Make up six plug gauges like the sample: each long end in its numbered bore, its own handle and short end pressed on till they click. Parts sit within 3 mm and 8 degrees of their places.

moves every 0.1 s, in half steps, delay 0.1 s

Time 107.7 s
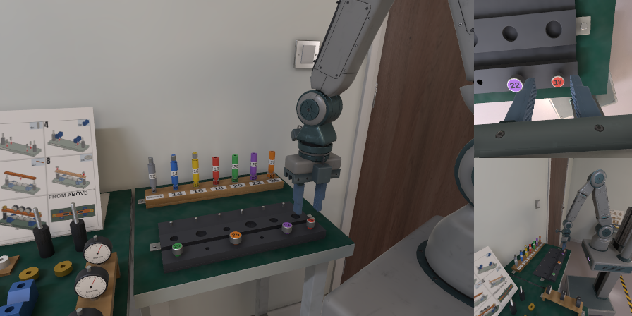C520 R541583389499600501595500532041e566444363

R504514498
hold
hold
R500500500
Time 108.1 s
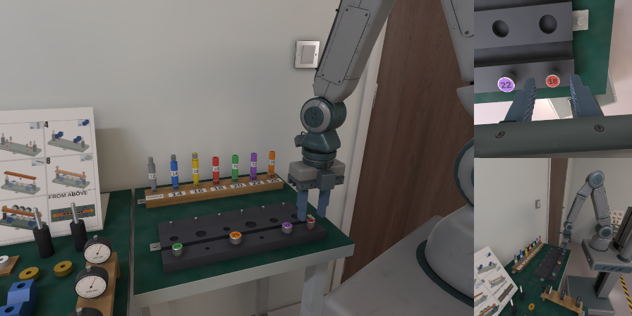C520 R541585388500600500595500532041e565445364

hold
R500506500
R500520500
R500530500
R498528501
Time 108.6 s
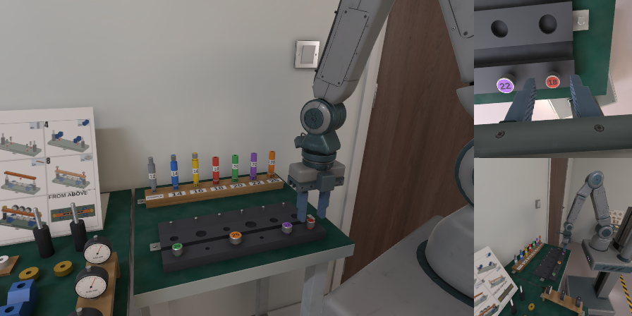C520 R541588388500600500595500533041e562447367

R499516498
hold
R500502500
R500500500500500500460
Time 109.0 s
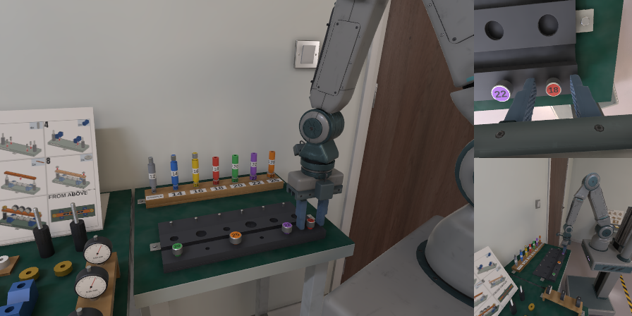C520 R541591388500600500595500533041e560449369

R500500500
hold
hold
R500498500
R500478500
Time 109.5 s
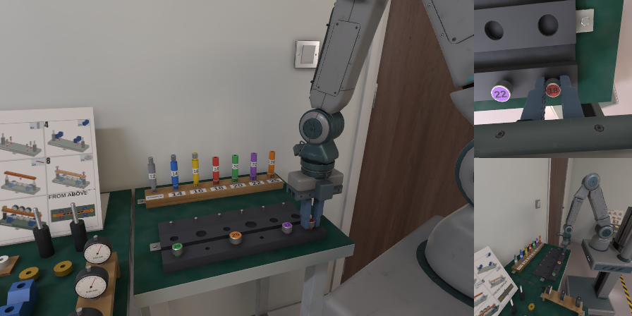C520 R541591388500600500595500533017e560449368

R499452503
R478442523
R450450546
R428462566
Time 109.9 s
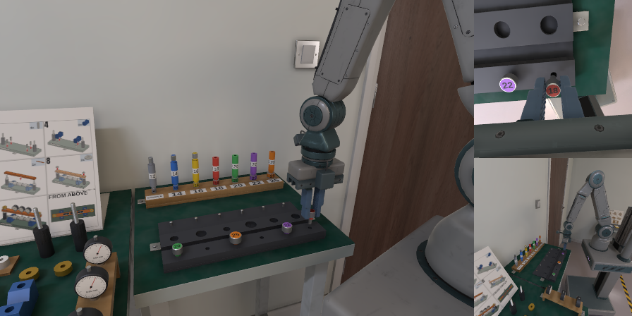C520 R539582391499600501595500533017e565445363

R426466570
R426468570e485516528
R426468570
R425470572
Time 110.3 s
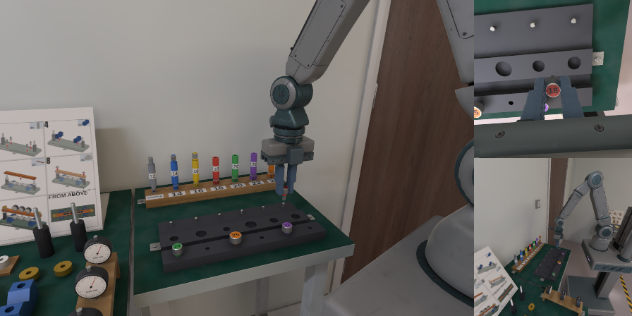C520 R524575405500600500595500533017e562448368

R424470571
R424472571
R424472571
R424472571
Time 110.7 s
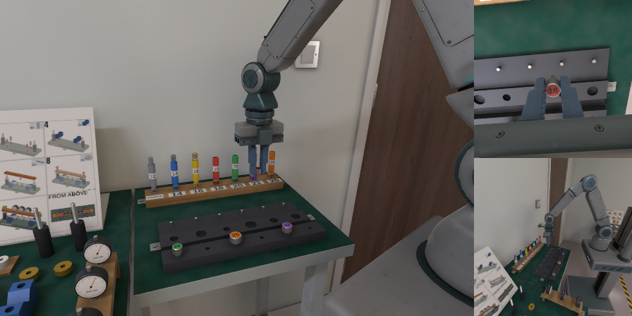C520 R508569419500600500595500533017e556453374

R424474571
R425476572
R425478572
R434482563
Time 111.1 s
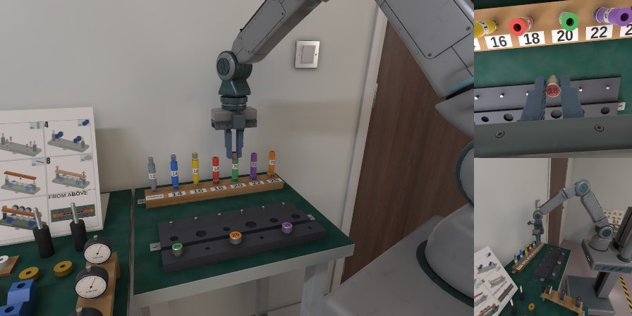C520 R493563433500600500595500533017e548463382

R443490552
R465502532
R485514514
R499512503
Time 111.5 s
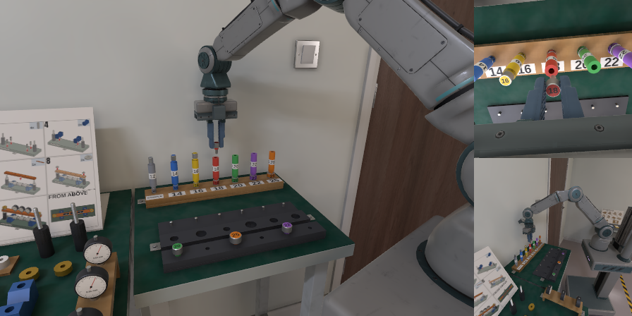C520 R483562442500600500595500533017e542470387

R502506499
hold
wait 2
R500502500
R500506500
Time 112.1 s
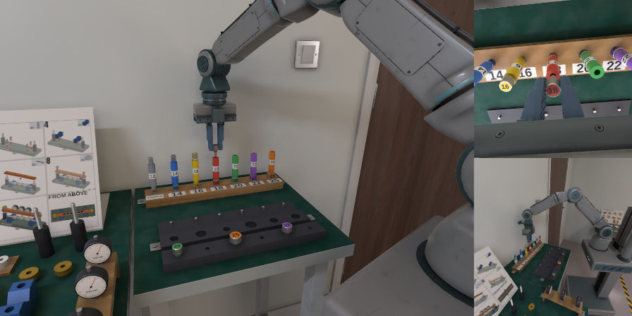C520 R483564442500600500595500533017e542470387

R500512500
R500518500
R500520500
R500522500
